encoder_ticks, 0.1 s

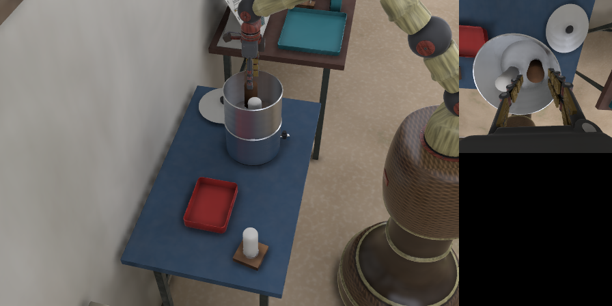R joints 25 41 -2 84 0 57 163, 659 -291 315, 0 0 -100, -14 -99 0, 60. Torso joints 256. Camera 685 1137 1531, 3 -66 -75, -100 0 -4
2332,2518,2025,3000,2052,2696,3902,60,256

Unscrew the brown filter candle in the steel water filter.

2332,2534,2040,3001,2052,2662,3902,60,256
